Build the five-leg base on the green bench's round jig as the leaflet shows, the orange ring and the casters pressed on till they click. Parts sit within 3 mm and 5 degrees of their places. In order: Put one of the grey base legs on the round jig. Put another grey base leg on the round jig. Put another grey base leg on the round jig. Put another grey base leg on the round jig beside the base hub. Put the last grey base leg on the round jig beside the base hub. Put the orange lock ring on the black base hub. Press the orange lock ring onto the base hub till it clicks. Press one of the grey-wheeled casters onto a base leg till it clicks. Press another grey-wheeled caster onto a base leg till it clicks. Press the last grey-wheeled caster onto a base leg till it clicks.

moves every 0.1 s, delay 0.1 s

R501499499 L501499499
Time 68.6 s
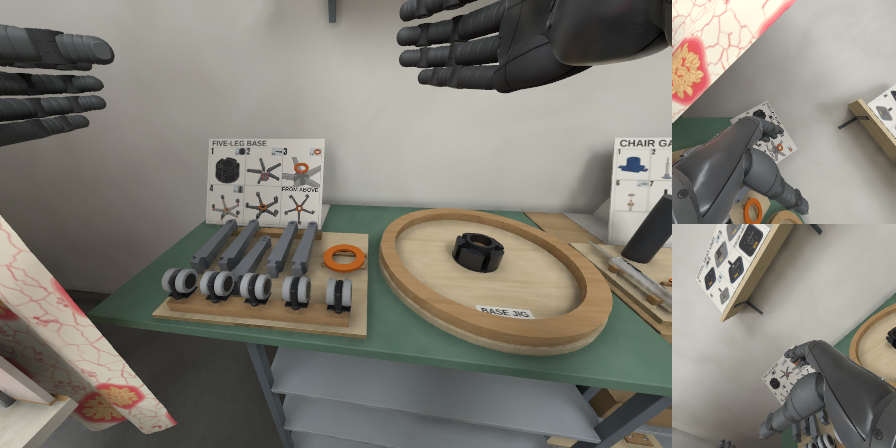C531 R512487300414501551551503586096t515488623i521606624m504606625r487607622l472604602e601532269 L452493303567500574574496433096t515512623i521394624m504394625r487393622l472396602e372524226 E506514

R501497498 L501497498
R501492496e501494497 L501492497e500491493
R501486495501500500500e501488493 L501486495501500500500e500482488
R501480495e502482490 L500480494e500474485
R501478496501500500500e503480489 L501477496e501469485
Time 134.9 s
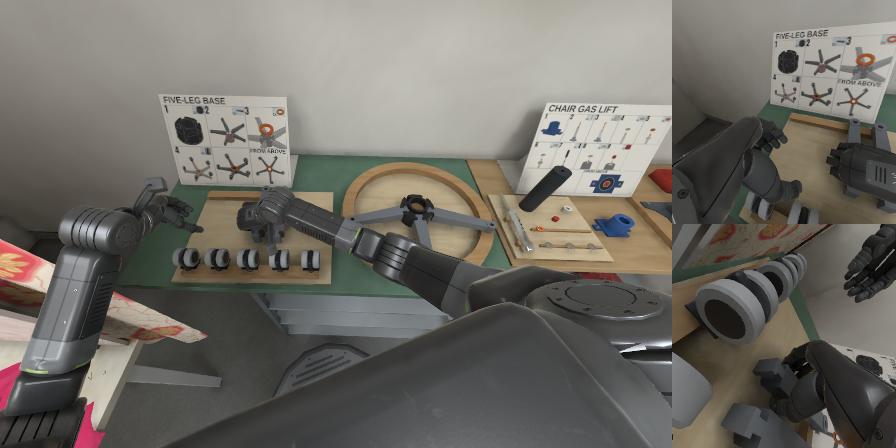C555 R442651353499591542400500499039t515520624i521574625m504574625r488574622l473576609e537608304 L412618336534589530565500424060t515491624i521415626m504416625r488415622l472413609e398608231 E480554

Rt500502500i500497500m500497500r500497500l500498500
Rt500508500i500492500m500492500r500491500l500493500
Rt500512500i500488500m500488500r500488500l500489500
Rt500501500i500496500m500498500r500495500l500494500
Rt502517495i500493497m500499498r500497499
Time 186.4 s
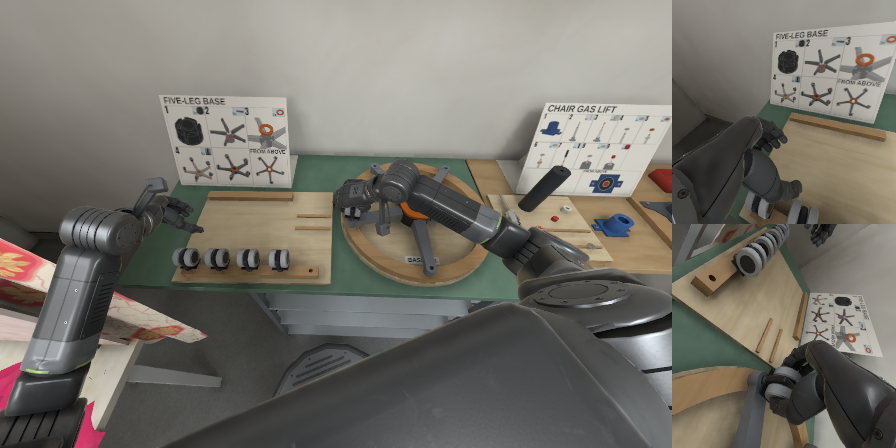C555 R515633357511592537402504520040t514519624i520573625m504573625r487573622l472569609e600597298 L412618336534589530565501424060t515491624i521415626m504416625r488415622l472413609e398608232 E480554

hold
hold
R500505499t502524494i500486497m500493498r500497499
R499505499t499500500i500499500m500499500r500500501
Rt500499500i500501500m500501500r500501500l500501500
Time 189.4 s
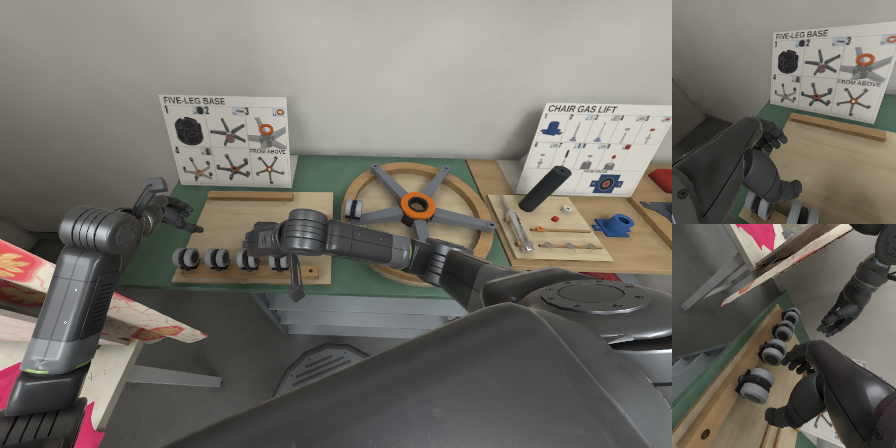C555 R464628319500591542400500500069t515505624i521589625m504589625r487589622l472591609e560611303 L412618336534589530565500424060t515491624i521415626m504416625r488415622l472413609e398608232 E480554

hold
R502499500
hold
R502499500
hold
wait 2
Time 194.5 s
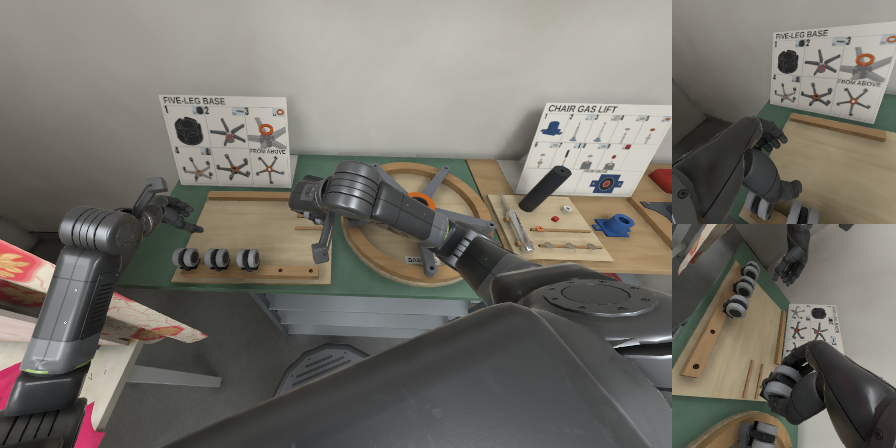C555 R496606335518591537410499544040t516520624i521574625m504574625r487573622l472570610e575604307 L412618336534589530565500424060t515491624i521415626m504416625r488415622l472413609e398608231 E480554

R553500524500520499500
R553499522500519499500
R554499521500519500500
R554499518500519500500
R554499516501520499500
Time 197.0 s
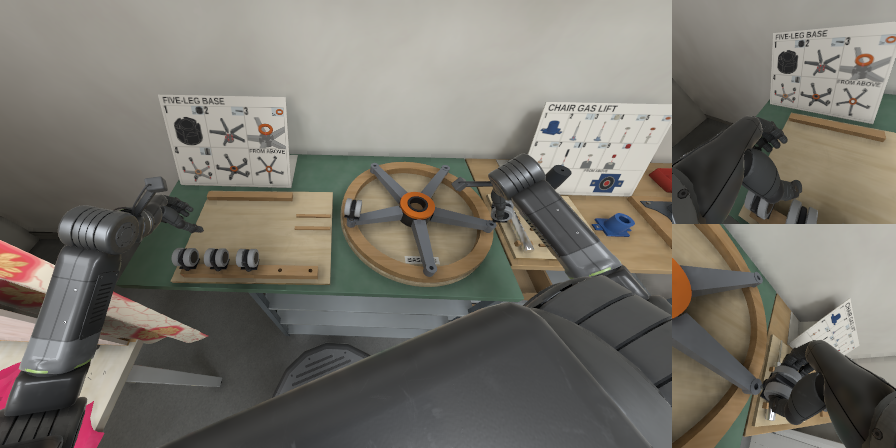C555 R616624352539591484537500593040t515520624i521574625m504574625r487573622l472570610e620593265 L411617336534589530565501424060t515491624i521415626m504416625r488415622l472413609e397608232 E480554

R499499500
hold
hold
R498499499
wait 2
R498498500
hold
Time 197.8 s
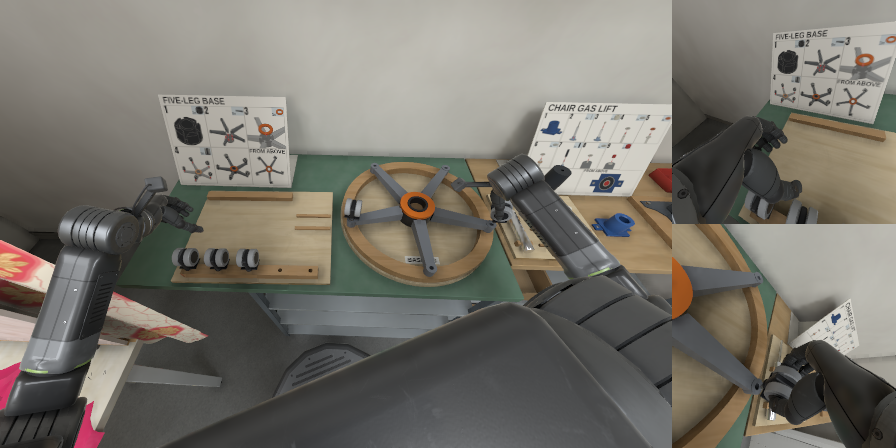C555 R616624352539591484537500593040t515520624i521574625m504574625r487573622l472570610e620594265 L412617336534589530565501424060t515491624i521415626m504416625r488415622l472413609e397608232 E480554

hold
R499501501498500501500
R499504501497500501500
R499505501
R499505500
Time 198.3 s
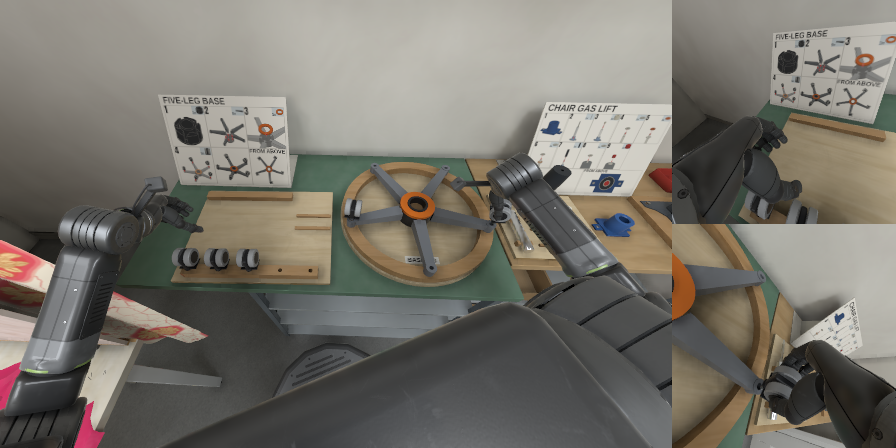C555 R616626352538591482537503593040t515520624i521574625m504574625r487573622l472570610e619594266 L412617336534589530565501424060t515491624i521415626m504416625r488415622l472413609e397608232 E480554

R502503498
R506501496
R508500495
R509500495
R508502496
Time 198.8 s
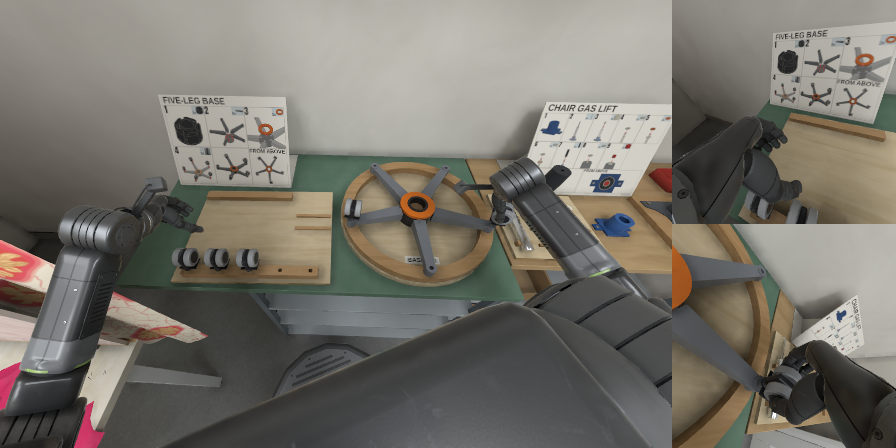C555 R620628350538591482537503593040t515520624i521574625m504574625r487573622l472570610e620594264 L412617336534589530565501424060t515491624i521415626m504416625r488415622l472413609e397608232 E480554

R507503497
R504505498
R501506499
R499507500
R498507500e500499500
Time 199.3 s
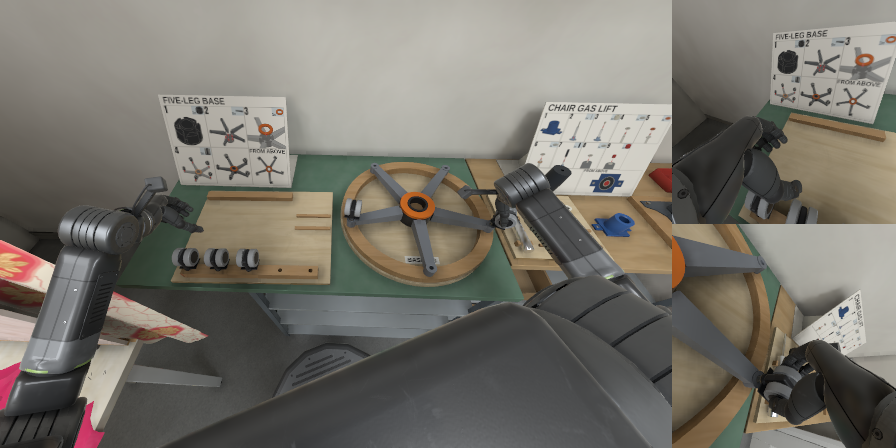C555 R621631350538591482537503593040t515520624i521574625m504574625r487573622l472570610e619595262 L412617336534589530565501424060t515491624i521415626m504416625r488415622l472413609e397608232 E480554

R498507501499500501500
R498508500498500501500
R497509500
R497512499498499501500
R497513499
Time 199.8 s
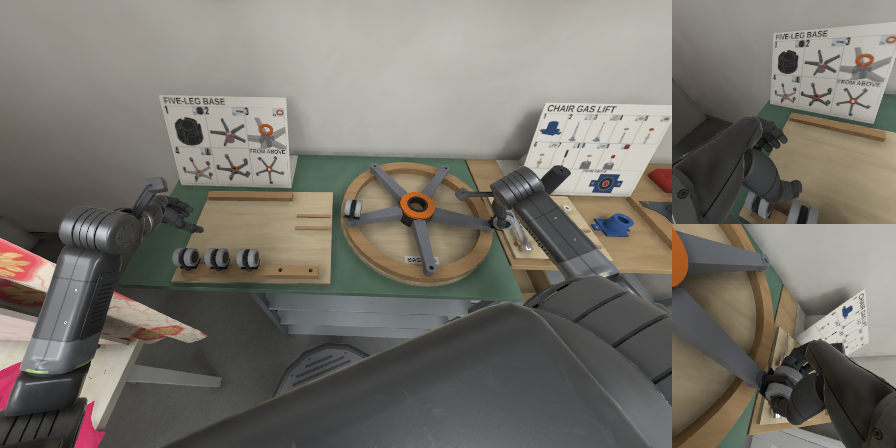C554 R621633351538591482537503593040t512520624i520574625m503574625r487574622l472570609e620595263 L412617336534589530565501424060t515491624i521415626m504416625r488415622l472413609e398608232 E480554

R498512498497500502500t507544482r501493498
R499508498498500501500
R500503498499500501500
R500502498
Rr500495499
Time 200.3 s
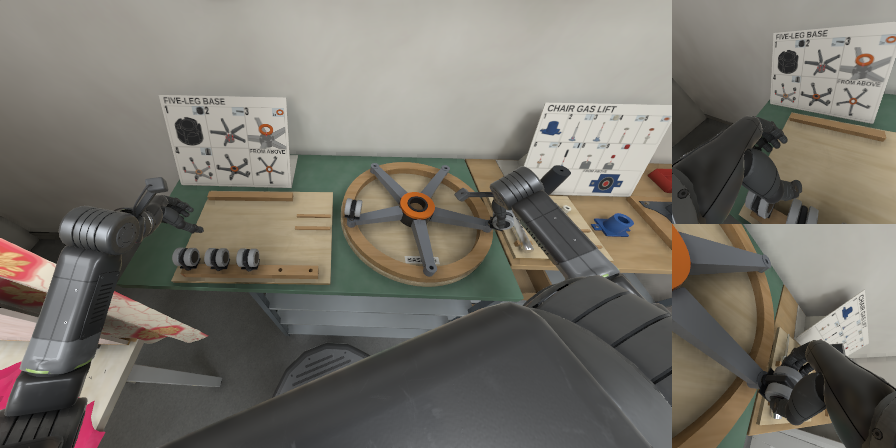C554 R621633350538591482536504593040t514520624i521574625m504574625r488574621l472570610e620595262 L412617336534589530565501424060t515491624i521415626m504416625r488415622l472413609e397608232 E480554

hold
hold
R500501499 L498483500
R500499499 L497467501
L497462501
R500501499 L498468501
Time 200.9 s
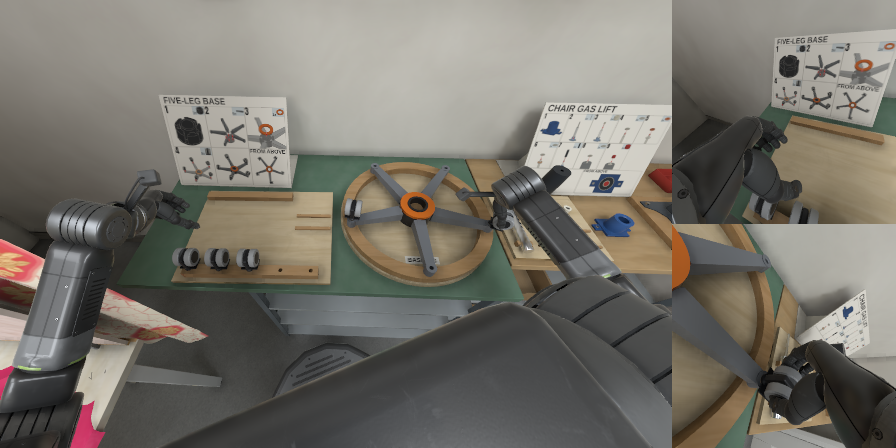C555 R621632350538591481536504593040t515520624i521574625m504574625r487574621l472570610e620594262 L411609336534589530565501424060t515491624i521415626m504416625r488415622l472413609e395605236 E480554

R500503500t503544481r501495499 L498480500
R499504500t501535489i500480495m500490497r501496499
R499505500t500512498i500493499m500497499r500499500
Rt501500500i500501500m500501500r499500500l500501500
Rt501499500i500502500r500501500l500502500
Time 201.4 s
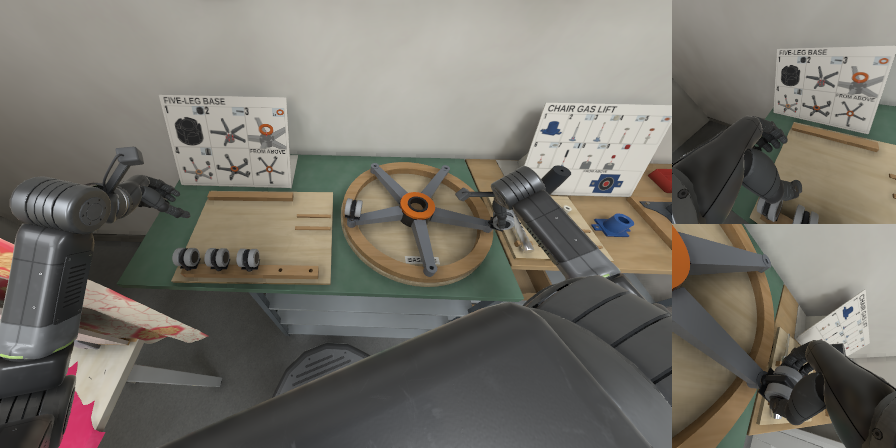C554 R621633350538591481536504593042t514517624i521574625m503575625r487574621l472570609e620595263 L411602336534589530565501424060t515491624i521415626m504416625r488415622l472413609e395603238 E480554

R500503499t502499500i500503500m500502500r500502500l500503500
R500499500t501499500i500502500m500503500r500503500l500503500
R499493500t501495499i500505500m500506500r500506500l500507500
R499478500t501489499i500510500m500511500r500511500l500514500
R498462500t500488500i500513500m500513500r500513500l501514500
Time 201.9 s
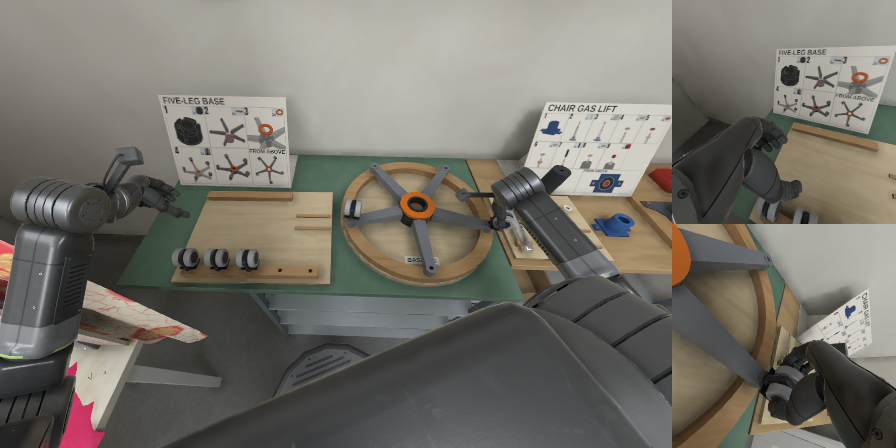C555 R621632350537591481536505593051t515514624i521579625m503580625r487579621l472577610e620594262 L411602336534589530565501424060t515491624i521415626m504416625r488415622l472413609e394603238 E480554

R495451500500499500500t500492500i500508500m500508500r500508500
R488450500500497500500t500498501i500502500m501502500e509483513
R470463501500492499500l500502499
R452480502500486499500t500505500i500498500m500497500r500497500l499499500
R443492502500483500500t500505500m500499500r500496500l499498500
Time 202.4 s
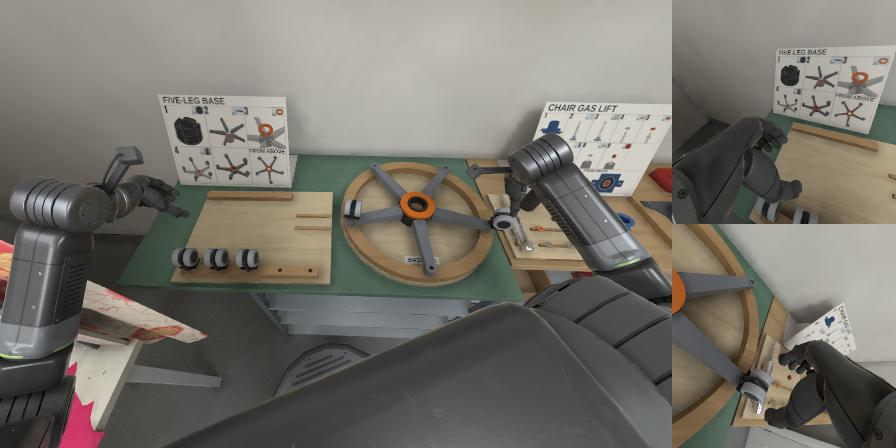C555 R613612350539591484529504596069t515505624i521588625m504589625r487589621l473589609e623587269 L411602336534589530565501424060t515491624i521415626m504416625r488415622l472413609e394603238 E480554

R441497501500483500500t501519499i500491500m500495500
R440500501500483501500t500501500i500497500m500497500l500499500
R441501502501482501500t500513499i500493500m500495500
R442502502501482501500t499492500i500502500m500499500
R441502502501482501500
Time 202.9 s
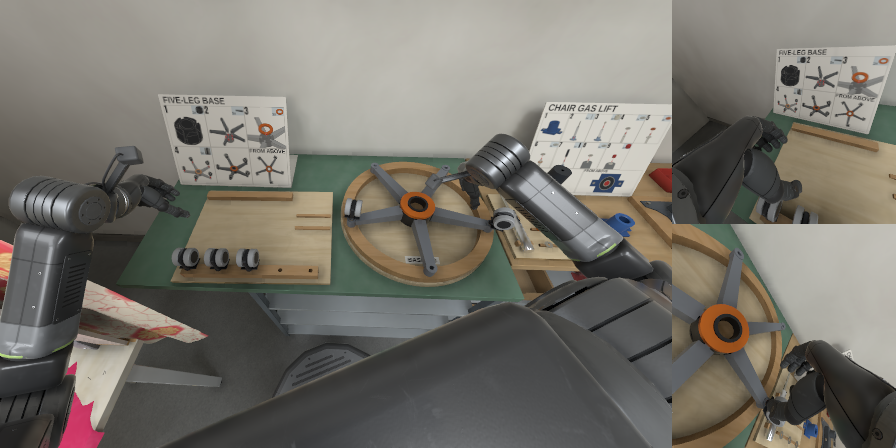C555 R581611352543590499495503600050t515518624i521581626m504583625r487585621l472587609e620586279 L411602336534589530565501424060t515491624i521415626m504416625r488415622l472413609e394603238 E480554

R441502501500483501500m500501500
R441502500500483501500
R441501499500483501500
R441501498501482501500
R442501496501482500500
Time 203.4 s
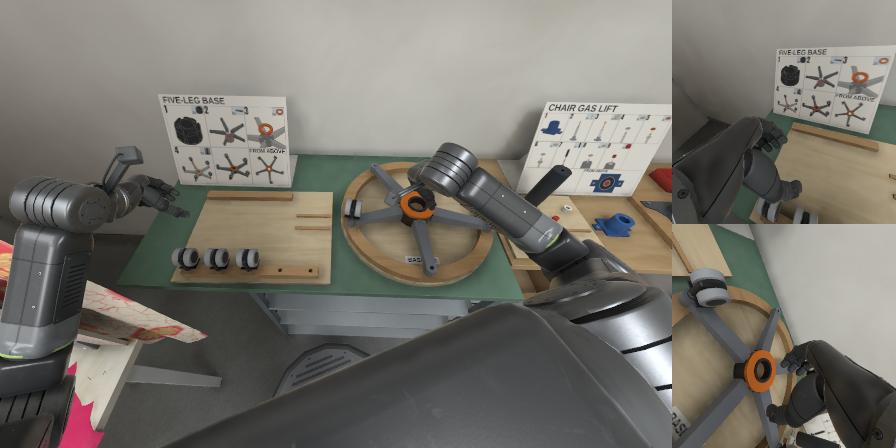C555 R554612352541591510468503595060t515509624i521584626m504584625r487585621l472587609e606595292 L411602336534589530565501424060t515491624i521415626m504416625r488415622l472413609e394603238 E480554

R442502493501482500500
R443501492500483501500
R443501491500483501500
R444501489500482501500
R445502487501482501500
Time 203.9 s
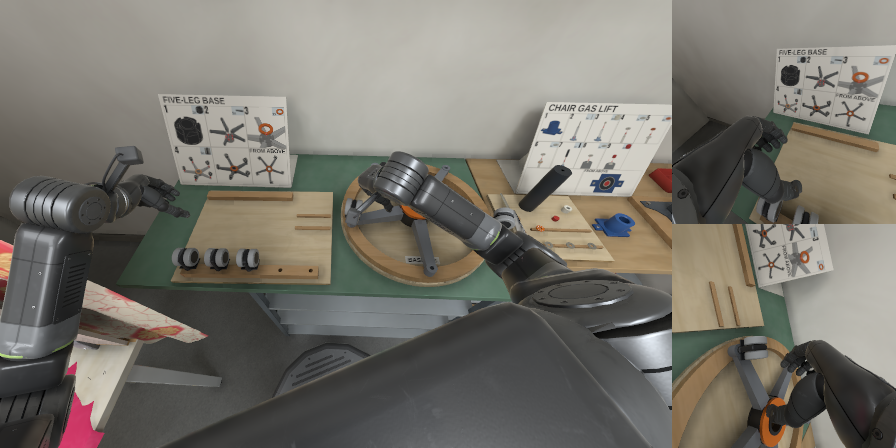C555 R522613348535591524438503579060t515509624i521584626m504584625r487585621l472587609e588603301 L411602336534589530565501424060t515491624i521415626m504416625r488415622l472413609e395603238 E480554

R445502485501483501500
R445501483500483501500
R446501482500482501500
R448501480500482501500
R448502479500483501500
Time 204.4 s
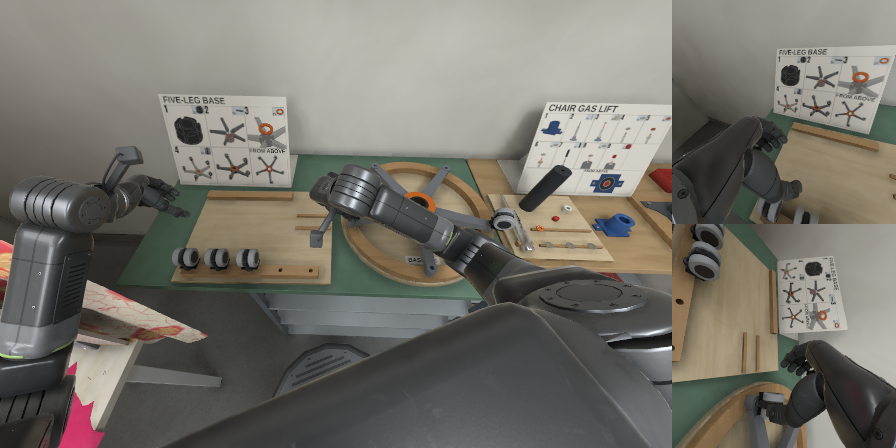C555 R496614341526591533419502558060t515509624i521584626m504584625r487585621l472587609e570607305 L411602336534589530565500424060t515491624i521415626m504416625r488415622l472413609e395603238 E480554

R448502478500483501500
R448502478500482501500
R449504478500482501500
R449507478500483501500
R450511478500483501500
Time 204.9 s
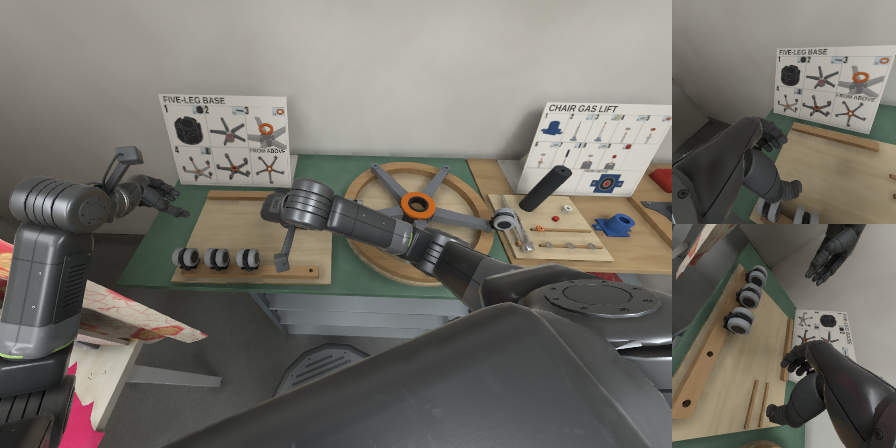C555 R469617330514591540405502531060t515509624i521584626m504584625r487585621l472587609e552608307 L411602336534589530565500424060t515491624i521415626m504416625r488415622l472413609e395603238 E480554

R451515479500483501500
R454519481500483501500
R463518484500486502500
R473516488500490502500
R486510493
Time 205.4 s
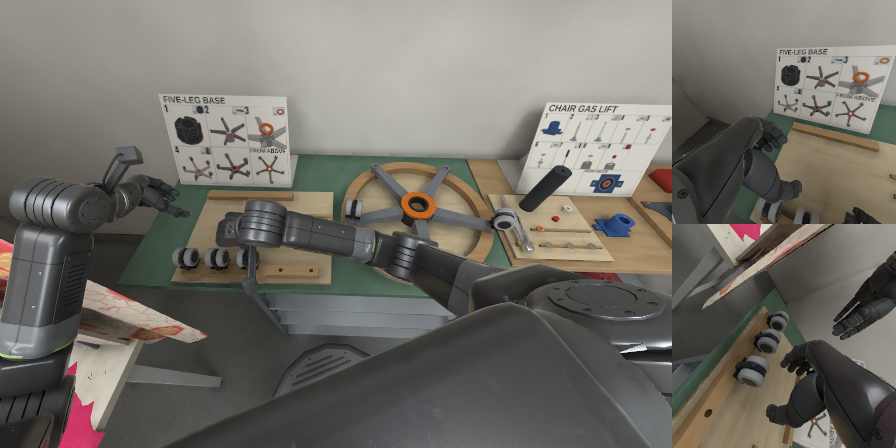C555 R446625321502591542400501504060t515509624i521584626m504584625r487585621l472587609e541608304 L411602336534589530565500424060t515491624i521415626m504416625r488415622l472413609e395603238 E480554

hold
hold
R502499500500500500500
hold
R502508500
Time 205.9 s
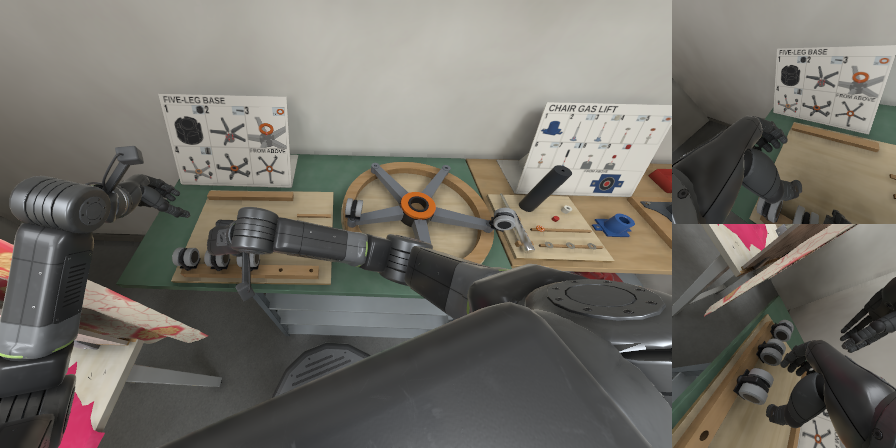C555 R443627320501591542400500501060t515509624i521584626m504584625r487585621l472587609e540609304 L411602336534589530565500424060t515491624i521415626m504416625r488415622l472413609e395603238 E480554

R503523499
R504534499
R503533499e510507493
R501524499e506504496
R501511500e503501498
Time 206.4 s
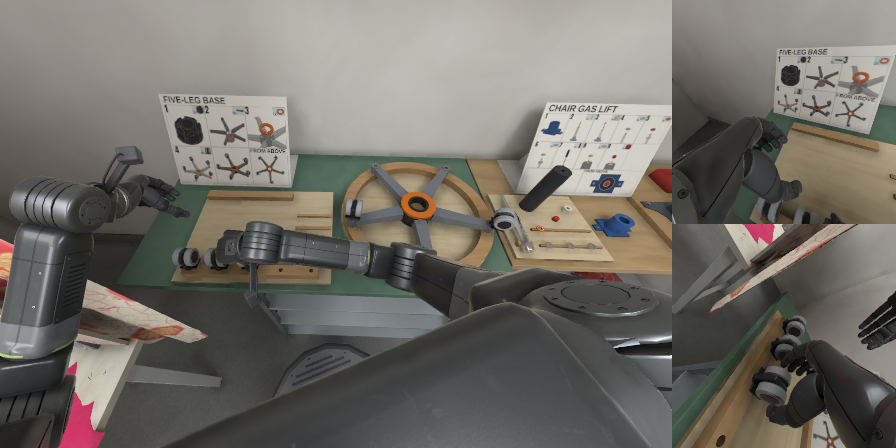C555 R444640320501591542400500501060t515509624i521584626m504584625r487585621l472587609e543612301 L411602336534589530565500424060t515491624i521415626m504416625r488415622l472413609e395603238 E480554

Re501501499
hold
R501499499500499500500t500506500i500495500m500495500r500495500l500495500
hold
Rt500506500i500495500m500495500r500495500l500496500
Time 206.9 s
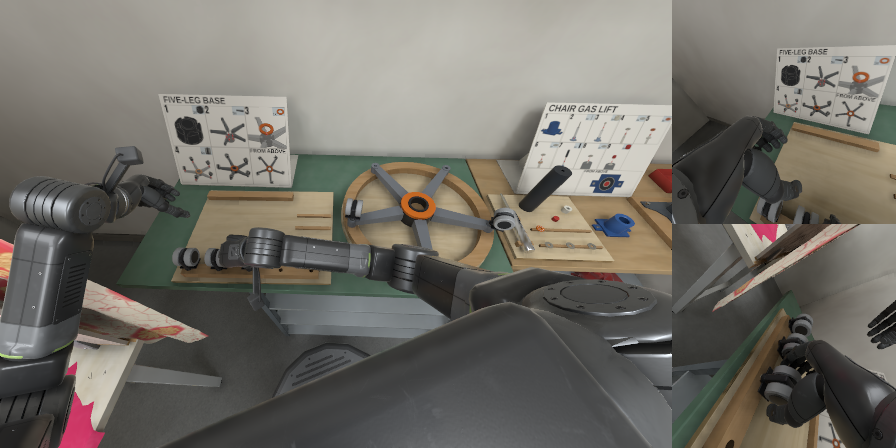C555 R443642320501591542400500501051t515514624i521580626m504580625r487581621l472582609e544612301 L411602336534589530565500424060t515491624i521415626m504416625r488415622l472413609e395603238 E480554

Rt500504500i500495500m500495500r500495500l500496500
Rt500504500i500495500m500495500r500495500l500496500
Ri500495500m500495500r500495500l500496500
Rt500504500i500494500m500495500r500495500l500496500
Rt501508499i500495499m500499499r500494500l500494500
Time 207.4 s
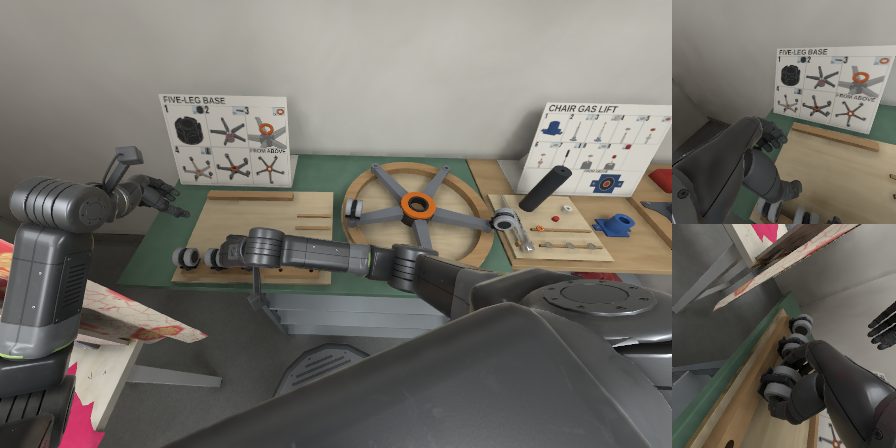C555 R443642320501591542400500501044t515516624i521575626m504575625r487575621l472577609e544612301 L411602336534589530565500424060t515491624i521415626m504416625r488415622l472413609e395603238 E480554

Rt502526494i500487497m500495498r500496500
Rt504542485i500480494m500491497r501495499
Rt504545482i499477493m500489497r501494499
Rt504545482i499475493m500487497r501493498l500499500
Ri499474492l500498500
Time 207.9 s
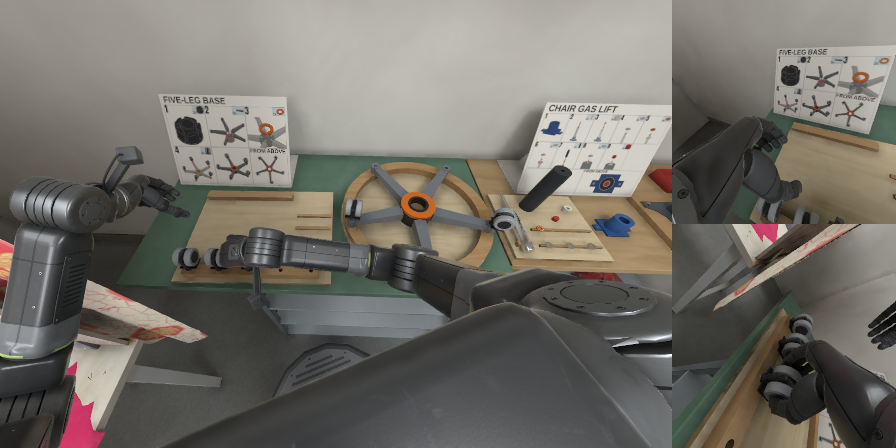C555 R444642320501591542400501501040t516520624i520574625m504574625r488574622l472572609e544612301 L411602336534589530565500424060t515491624i521415626m504416625r488415622l472413609e395603238 E480554

Rm501486496
hold
R501496500
R501481500
R501462500
R500448500
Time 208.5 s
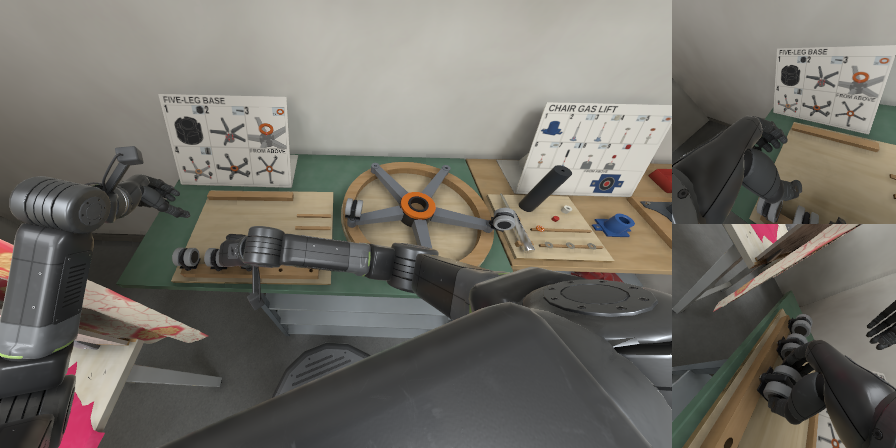C555 R444635320501591542400500500040t517520624i520574625m504574625r488573621l472570609e542610303 L411602336534589530565500424060t515491624i521415626m504416625r488415622l472413609e395603238 E480554

R502444501
R510448508500502500500t501544482
R520457517500504500500
R531474529500506500500
R538487536500507500500
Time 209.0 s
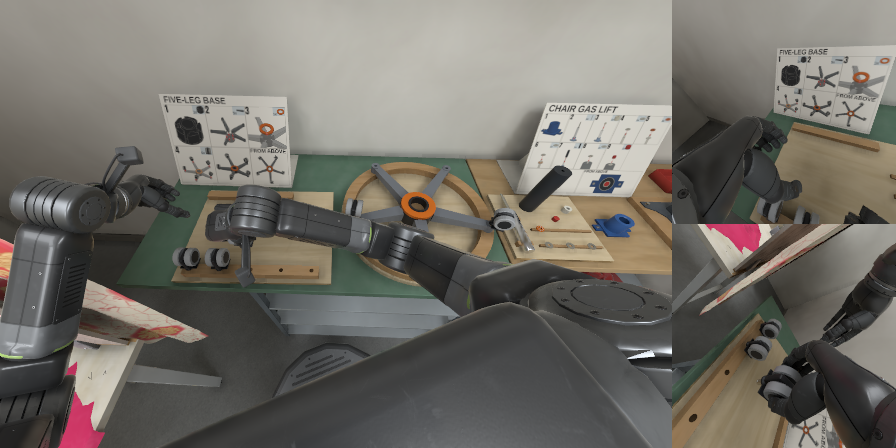C555 R449613325502591542400500504040t516520624i520574625m504574625r488573621l472570609e543603311 L411602336535589530565500424060t515491624i521415626m504416625r488415622l472413609e395603238 E480554

R542497540500508500500
R542500541500508500500
R542501541500508500500
R542501540500509500500
R542501540500509500500
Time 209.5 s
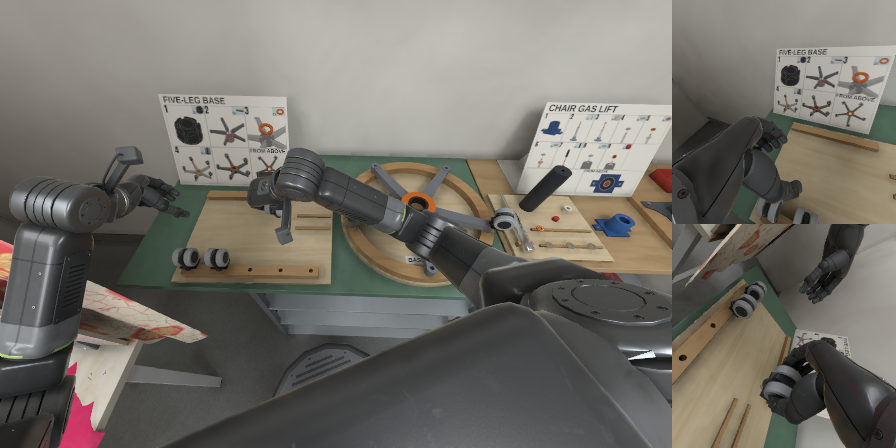C555 R469612345507591541402500518040t516520624i520574625m504574625r488573621l472570609e560601313 L411602336534589530565500424060t515491624i521415626m504416625r488415622l472413609e395603238 E480554

R542501541501508500500
R542501540501508500500
R542502540500508500500
R542502540500508500500t500544482
R541501540500508499500
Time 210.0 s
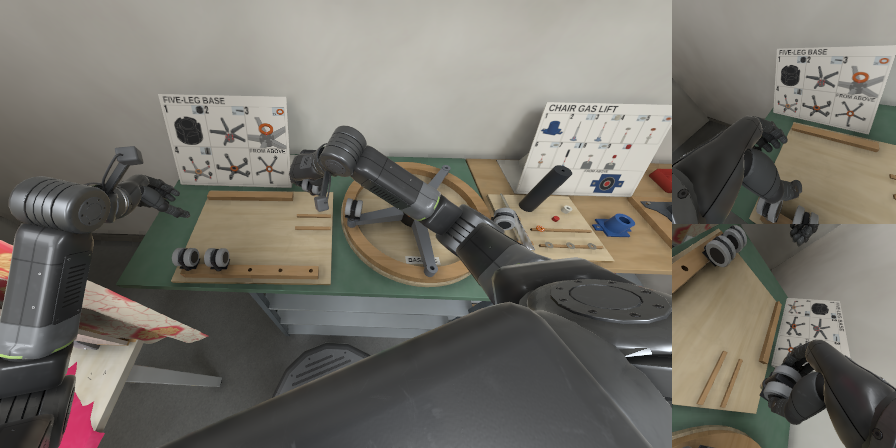C555 R493614369514591540406500533040t516520624i520574625m504574625r488573621l472570609e574597313 L411602336534589530565500424060t515491624i521415626m504416625r488415622l472413609e395603238 E480554

R541501540500508500500
R542500540501508500500
R542502540501508500500
R541502540501508500500
R541505540500508500500
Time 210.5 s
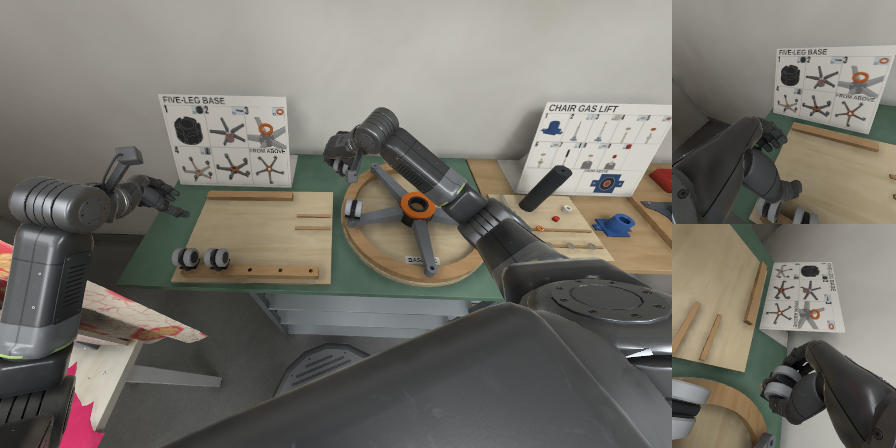C555 R514615390520591537411500546040t515520624i520574625m504574625r488573621l472570609e582592314 L411602336534589530565500424060t515491624i521415626m504416625r488415622l472413609e395603238 E480554

R540507539500508500500
R540511538501508500500
R538514537501508500500
R531515530501506500500
R523513523501504499500
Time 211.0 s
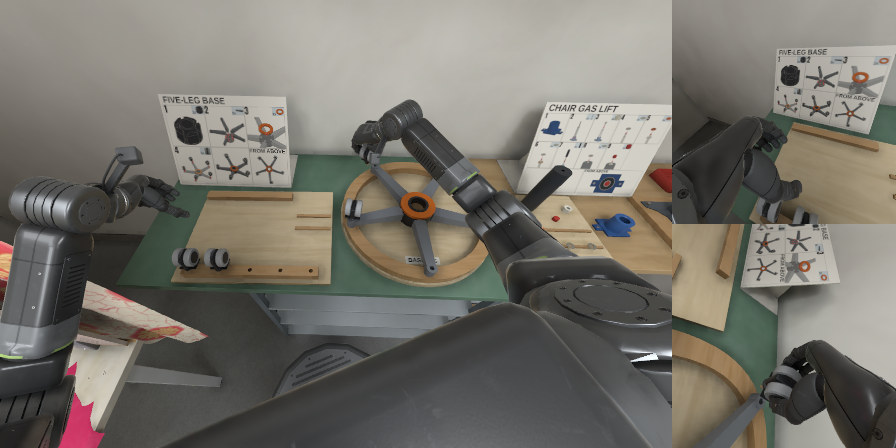C555 R532621408524591534418500557040t515520624i520574625m504574625r488574621l472570609e582589315 L411602336534589530565501424060t515491624i521415626m504416625r488415622l472413609e395603238 E480554

R513508512501502499500
hold
hold
hold
hold
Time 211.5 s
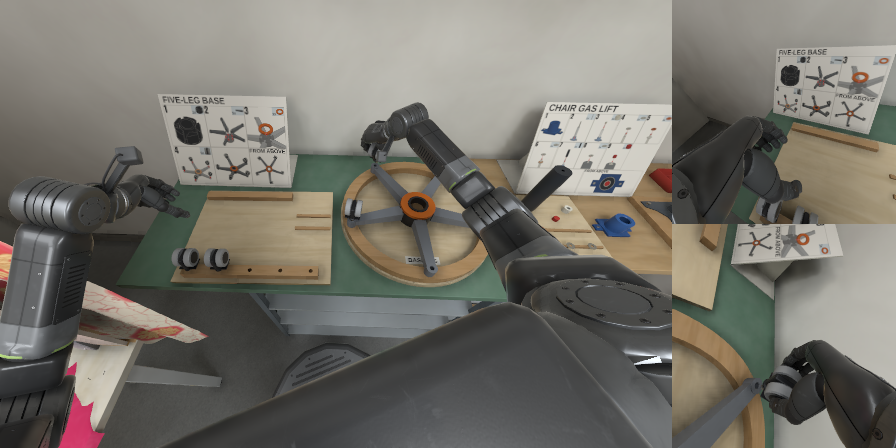C555 R536624412525590534419500559040t515520624i520574625m504574625r488574621l472570609e582589316 L411602336534589530565501424060t515491624i521415626m504416625r488415622l472413609e395603237 E480554

hold
hold
R501498498
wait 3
R498502499498500499500
R497504499
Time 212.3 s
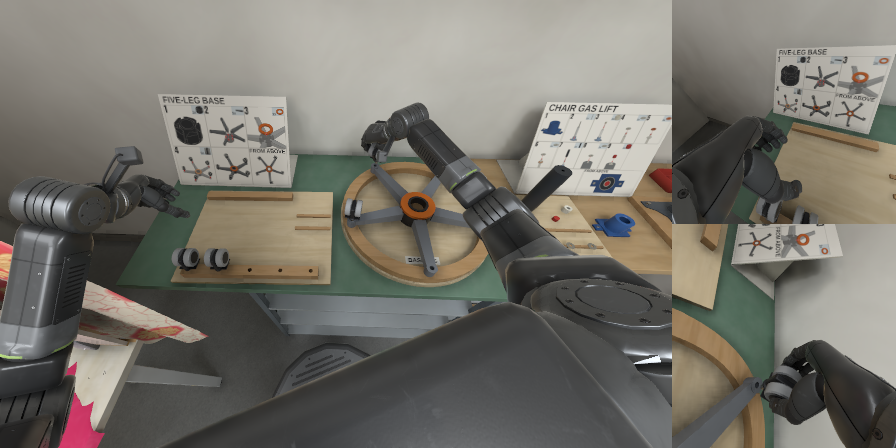C555 R537625412526591533419501559040t515520624i520574625m504574625r488574621l472570609e581589316 L411602336534589530565501424060t515491624i521415626m504416625r488415622l472413609e395603238 E480554

R497505499498500499500
R498505499
R501503502
R505501505
R507499507
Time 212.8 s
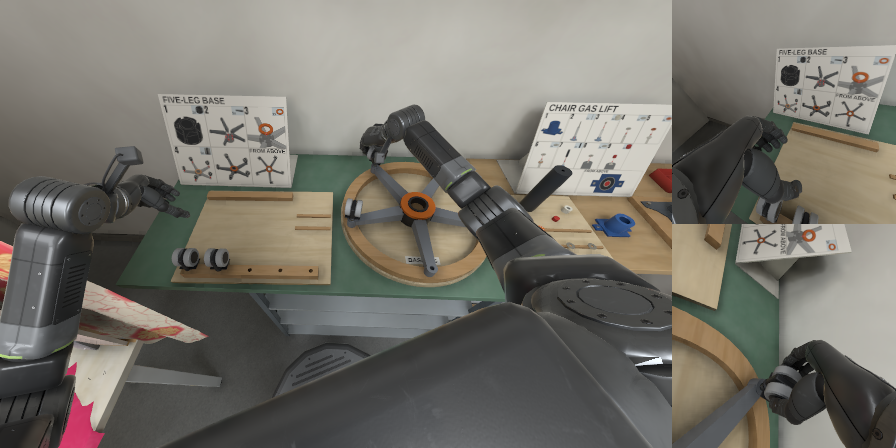C555 R536627413527591532420503559040t515520624i520574625m504574625r488574621l472570609e580589317 L411602336534589530565500424060t515491624i521415626m504416625r488415622l472413609e395603237 E480554

R507500507
R506501506
R505503505
R502505503
R499506500
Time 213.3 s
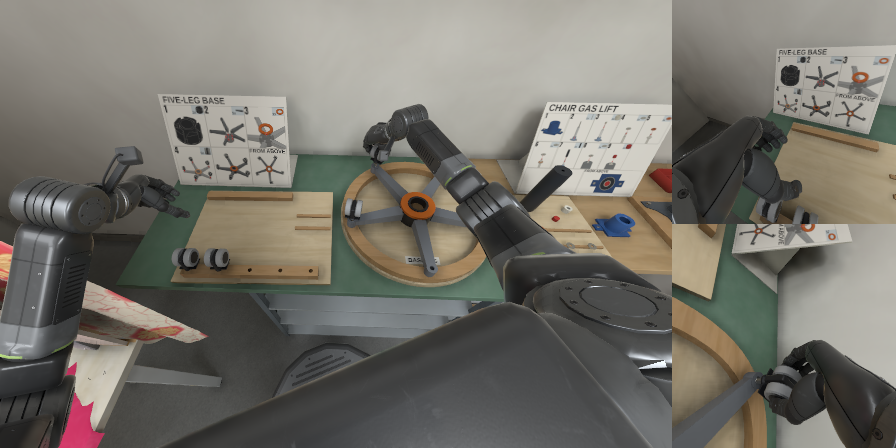C555 R540629417527591532420503559040t515520624i520574625m504574625r488574621l472570609e578588318 L411602336534589530565500424060t515491624i521415626m504416625r488415622l472413609e395603237 E480554

R498507499
R498507498
R499509498
R500511498498500499500
R501515498
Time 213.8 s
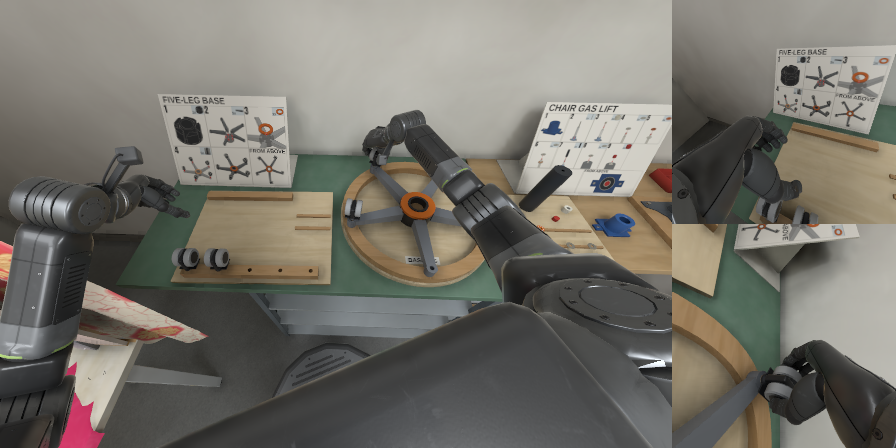C555 R539632417526591532419502559040t513520624i520574625m504574625r487574621l472570609e576589318 L411602336534589530565501424060t515491624i521415626m504416625r488415622l472413609e395603238 E480554

R500518497496500498500t504544482i501475493r500493499
R501519497t508545482i500475493r500495499
hold
R503513498497500499500
R503506498499500500500 L501500502499499500500
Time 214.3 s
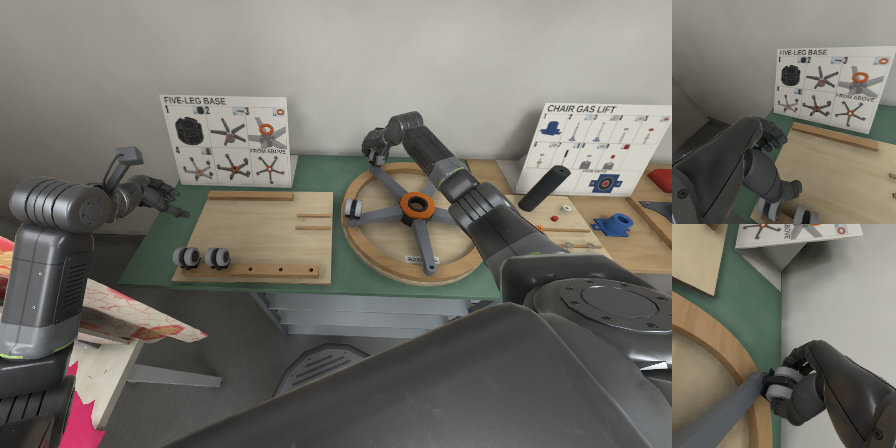C554 R539633418527591532419504559040t511519624i519573625m504573624r487574621l472570609e575589320 L411602336534589530565501424060t515491624i521415626m504416625r488415622l472413609e395603239 E480554

R503505498
R502505498 L501499501500500500500
hold
hold
hold
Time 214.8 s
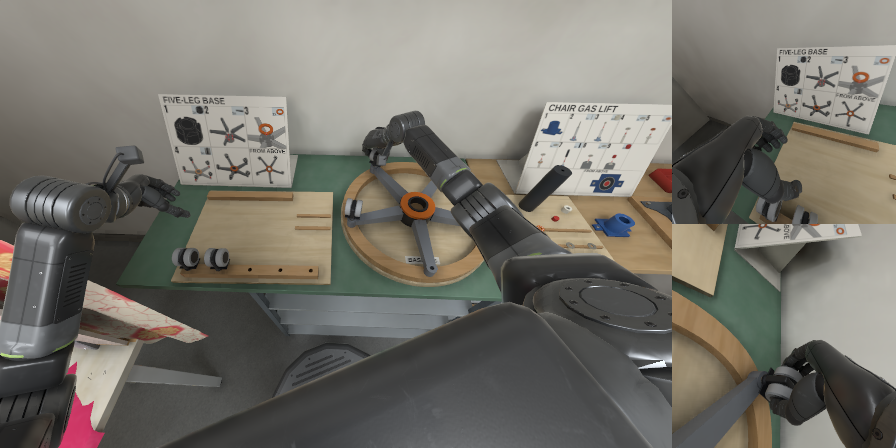C555 R539633417527591532419503559040t513519624i519573625m504574624r487574621l472570609e576589319 L411602336534589530565500424060t515491624i521415626m504416625r488415622l472413609e395603238 E480554

hold
R501506499t503524494i501487497m500493498r500497500 L491499503500493500500
R500506499t499500500i500499500m500499500r500499500 L482499506500487500500
R500505499t500499500i500501500m500501500r500501500l500501500 L480499507500483500500
R501504499t500499500i500502500m500502500r500502500l500502500 L482499507500482500500
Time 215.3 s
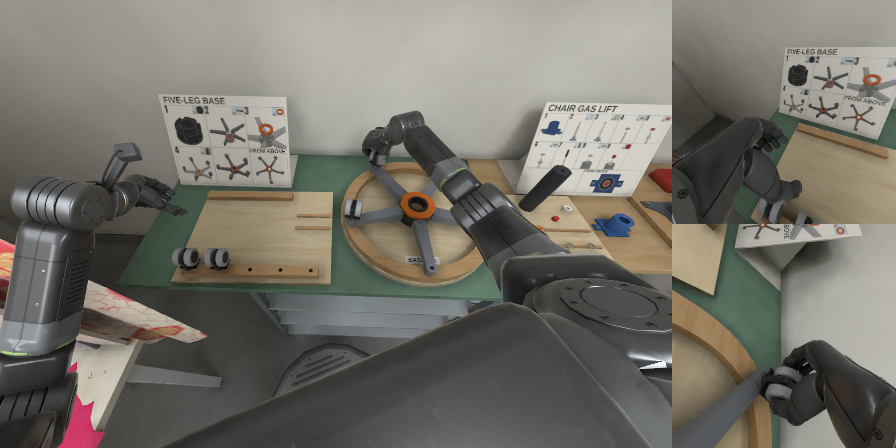C555 R539633418527591532419503559043t512516624i519574625m504574625r487574621l472570609e576589319 L406602338531589533573500432060t515491624i521415626m504416625r488415622l472413609e396603240 E480554

R501501499t501500500i500503500m500503500r500503500l500503500 L484499506500481500500
R500494499t501499500i500503500m500503500r500504500l500504500 L484498505500481500500
R500477498t502492499i500508500m500508500r500509500l500513500 L483499505500481501500
R500460498t502488500i501513501m500513501r500513500l500517500 L483499505500481501500
R497449496t501490500i501511500l501511500 L483499505500481500500
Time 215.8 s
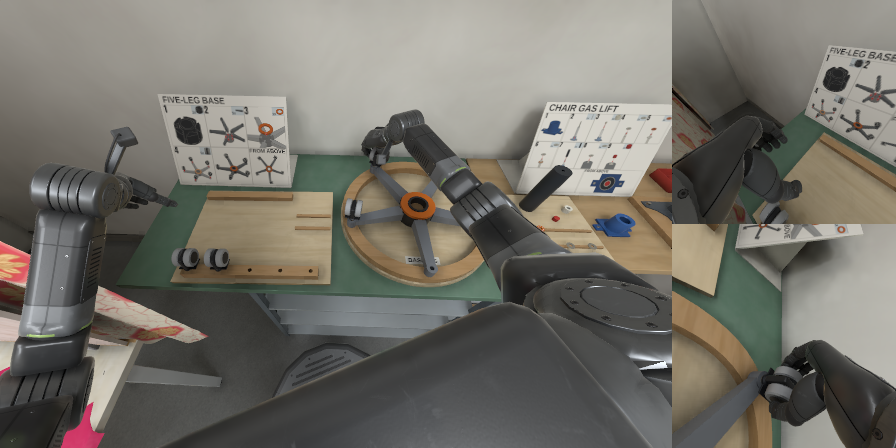C555 R539626417527591531419504559059t514509624i519583625m504583625r487584621l472584610e577586319 L396602341516589542593500463060t515491624i521415626m504416625r488415622l472413609e399603246 E480554

R491449492500499500500t501495500i501505500m500505500r500505500 L483499506500481500500
R477463480500497500500l501502499 L483499506500481500500
R464480469500495500500t500501500 L483499506500481501500e505493516
R456495462500493500500 L482499506500483500500
R454498461500493501500l500500501 L481499506500486500500
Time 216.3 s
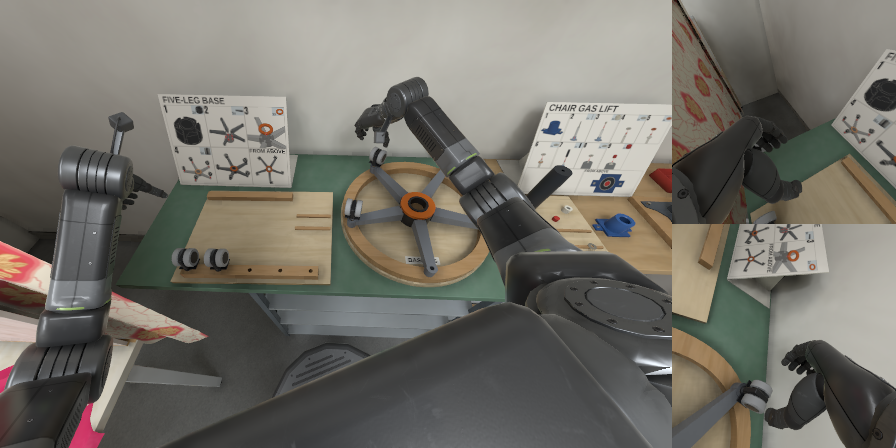C555 R528611408526591533417504555069t515505624i520589625m504588625r487589621l473590609e579586319 L387602344503589545600500493060t515491624i521415626m504416625r488415622l472413609e402600254 E480554

R454501460500493501500l500498501 L487499504500491500500
R455501461500493500500l500500501
R455502461500493500500
R454502461500493500500t500504500i501497500m500497500r501497500l499500500e485508499
R455502461500493501500t500506500i501498500m500499500r501496500l500498500
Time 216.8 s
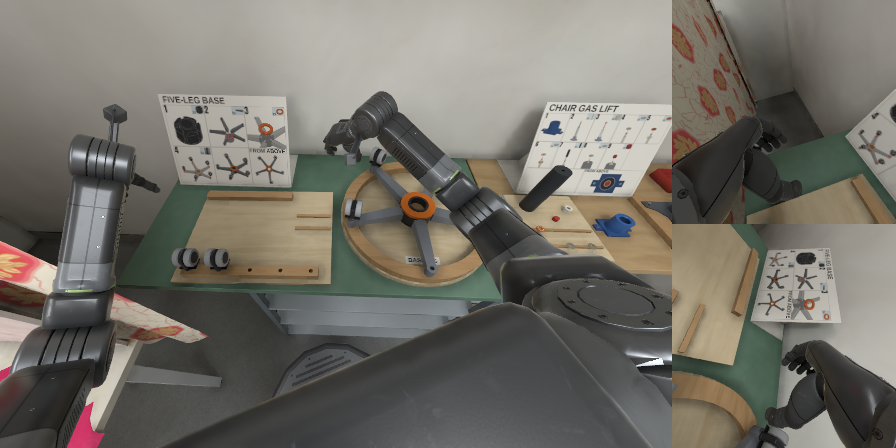C555 R505612388521591536410503544068t515505624i520589625m504588625r487589621l473590609e574592317 L383602346498589545600500503060t515491624i521415626m504416625r488415622l472413609e403599257 E480554

R455502462500493501500t501516500i500493500m500496500
R455502461499493501500t500503500i500499500m500499500
R454502461500493500500t500497500i500499500m500498500
R455502462500493500500
R455502462500493501500
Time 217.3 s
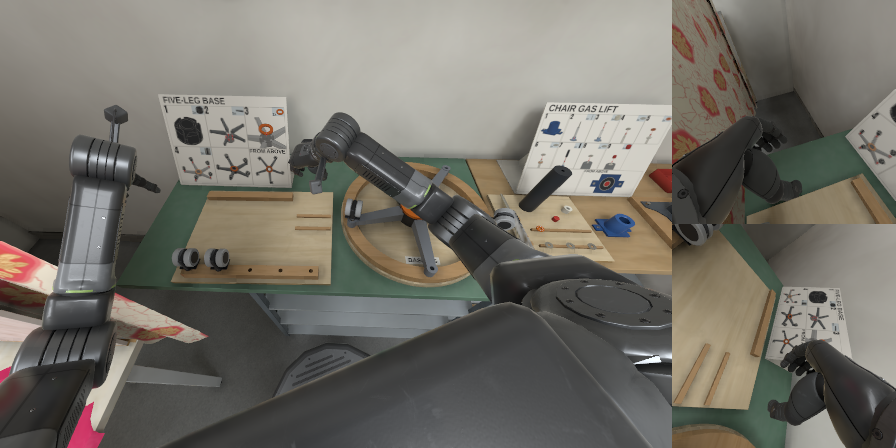C555 R481614369515591538406502533058t515512624i521584625m504585625r488585621l473587609e562597316 L383602346498589545600500503060t515491624i521415626m504416625r488415622l472413609e403599257 E480554

R456501461500493501500
R455502461500493500500
R456502462500493500500
R455502462500493501500
R456502462501493501500
